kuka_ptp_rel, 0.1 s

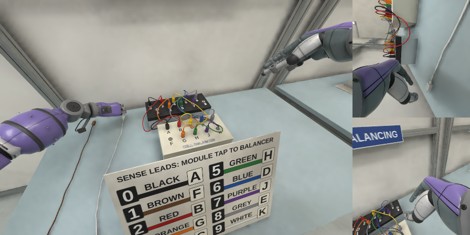R joints 107 82 -58 130 -105 70 -85, 467 -244 372, 32 56 -76, 86 -50 0, 16, tips 15 25 124, 15 68 126, 6 44 74, -10 40 66. L joints 67 56 -56 76 113 -31 -117, 629 304 64, 76 7 -65, -9 100 0, 12, tips 15 -27 125, 15 -66 125, 7 -44 74, -10 -40 66. Torso joints 470. Base. Head 0 46. Camera 148 0 510, 70 0 -72, 0 -100 0

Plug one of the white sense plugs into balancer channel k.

R: PTP_REL {A1 -0.19, A2 0.03, A3 -0.15, A4 0.02, A5 -0.14, A6 -0.17, A7 0.04}
R: GRIP(15.8)
L: PTP_REL {A1 -1.44, A2 -1.24, A3 0.54, A4 -1.57, A5 0.67, A6 0.72, A7 -1.81}
L: GRIP(12.7)
SET_torso({t1 0.8})
